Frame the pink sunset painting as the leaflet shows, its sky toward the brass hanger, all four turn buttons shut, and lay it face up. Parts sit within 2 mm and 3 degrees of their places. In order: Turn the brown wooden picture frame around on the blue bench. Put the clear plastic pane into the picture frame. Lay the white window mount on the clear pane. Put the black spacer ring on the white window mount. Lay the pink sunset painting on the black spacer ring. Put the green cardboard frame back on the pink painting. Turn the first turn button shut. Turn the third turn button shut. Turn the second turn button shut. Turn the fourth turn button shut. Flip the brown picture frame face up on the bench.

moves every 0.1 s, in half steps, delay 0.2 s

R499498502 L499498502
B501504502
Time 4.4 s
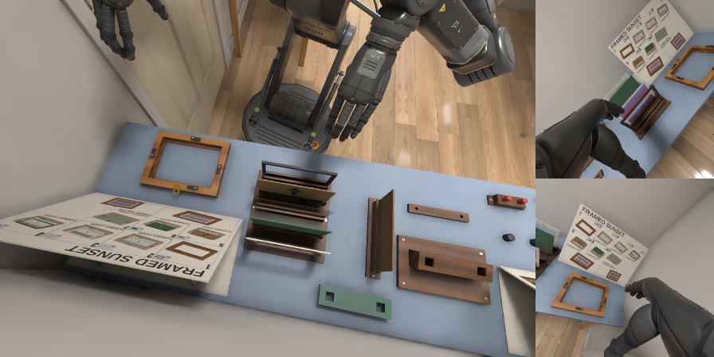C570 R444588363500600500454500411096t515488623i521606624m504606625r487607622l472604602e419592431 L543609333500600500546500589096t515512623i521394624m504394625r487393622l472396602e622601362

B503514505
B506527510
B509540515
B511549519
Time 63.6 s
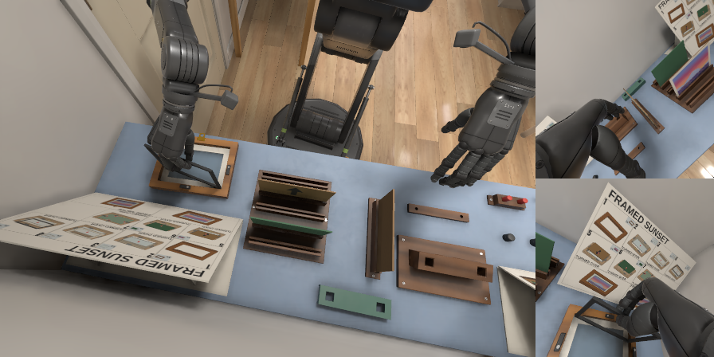C570 R457630312497600494459493409001t515538625i524553626m506555625r490543556l478541551e446594413 L592609308500600500535500594096t515512623i521394624m504394625r487393622l472396602e666602346

R500500509480474504500
R502502519476482504500
R504506531470490505500t504516494m499493496
R506510541466498505500
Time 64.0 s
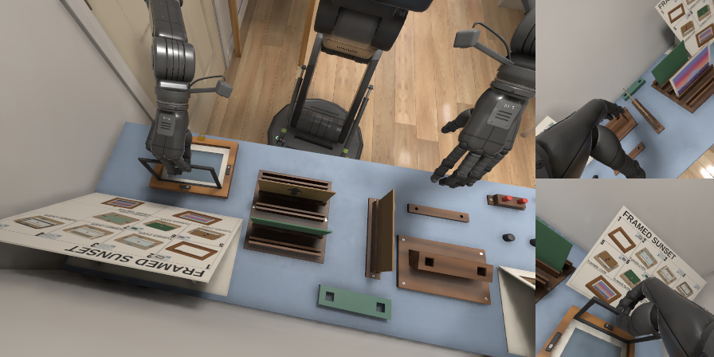C570 R457631312496598481481480404001t515538625i524553626m506555625r490543556l478541551e444594421 L592609308500600500535500594096t515512623i521394624m504394625r487393622l472396602e666602346

R507512544467502504500
R507514539470502503500
R505512530477502502500
R505508521486502502500t502512496i499493497m500495498
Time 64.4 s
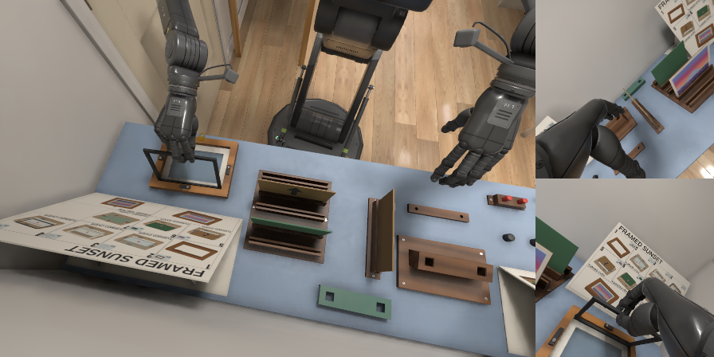C570 R458633320493590457482457412001t515538625i524553626m506554625r490543556l478541551e443598438 L592609308500600500535500594096t515512623i521394624m504394625r487393622l472396602e666602346

R504506515t501504499i500497499m500498499
R503506513t500499500i500501500m500501500
R501506512500500500500t500499500i499501500m500501500
R499506511t500499500i499502500m500502500
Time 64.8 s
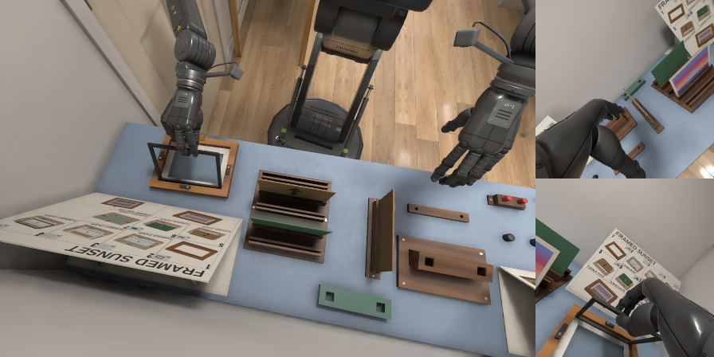C570 R459635323492587452482451415002t515537625i525554626m506555625r490543556l478541551e445600443 L592609308500600500535500594096t515512623i521394624m504394625r487393622l472396602e666602346

R501508512t500498500i499502500m500503500e497494510
R502508514i500502500m500502500
R504510515504498500500t500493500i500509500m500507500r500499502l500499502
R503512517509498500500t500500499i500504499m500502500r500498506l501498505
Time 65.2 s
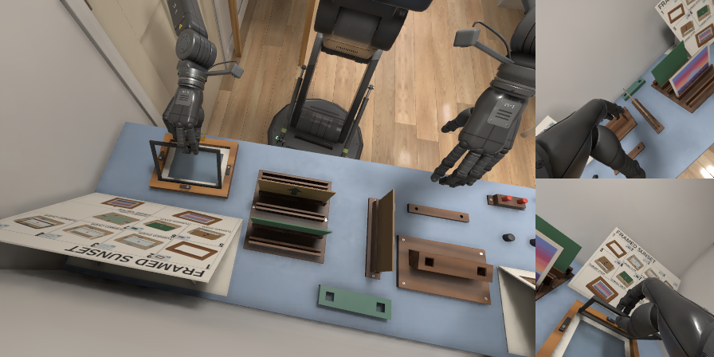C570 R459636326492587452482451415007t515535625i523556626m506558625r490543556l478541551e445600445 L592609308500600500535500594096t515512623i521394624m504394625r487393622l472396602e666602346

R503516517512498499500t500495499i500507499m500506500r500499504l500499504
R504520515513498497500t500499500i500502500m500501500r501497504
R502522514512498499500t500493500i500507500m500507500r500498504l500500502
R500522513512498499500t500497500i500503500m500503500
